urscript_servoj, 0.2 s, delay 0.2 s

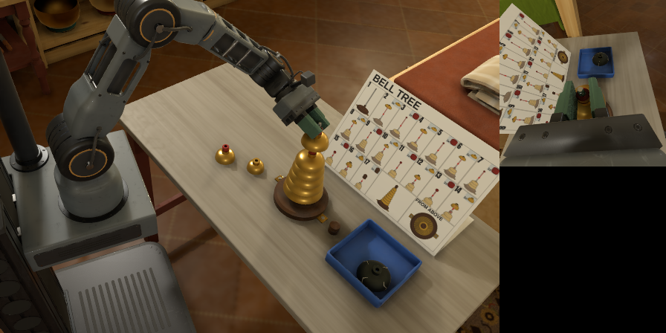R joints -6 26 106 -83 59 -54, 575 -108 1007, 39 -82 -42, -90 -43 0, 21. Torso joints 458. Base. Camera 54 -736 1734, 33 58 -74, 91 -41 8
servoj([-0.1036, 0.4603, 1.8485, -1.4409, 1.0384, -0.9461])
rq_move(198)
set_torso([0.458])
set_base([0.000, 0.000, 0.0000])

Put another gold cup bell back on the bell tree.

servoj([-0.1058, 0.5341, 1.8658, -1.4912, 1.0306, -0.8421])
rq_move(222)
set_base([0.000, 0.000, 0.0002])
